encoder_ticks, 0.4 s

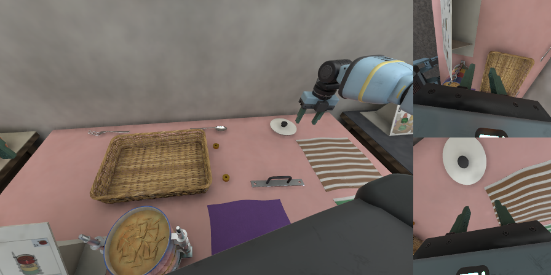R joints 116 62 -109 59 101 -79 20, 530 -583 932, 0 1 -100, -41 -91 -1, 55. L joints 148 54 -111 109 -67 92 -52, 439 279 1132, 0 0 -100, 97 -25 0, 32. Torso joints 453. Base. Head -18 46. Camera 162 -25 1370, 66 -22 -72, -31 -95 0
3366,2750,805,2714,3193,1155,2270,55,3733,2659,785,3290,1290,3100,1453,32,453,0,0,2048,1842,2570

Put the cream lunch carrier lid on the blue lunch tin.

3368,2753,804,2721,3191,1154,2275,55,3733,2662,785,3291,1289,3101,1452,32,453,10,-59,2105,1842,2570
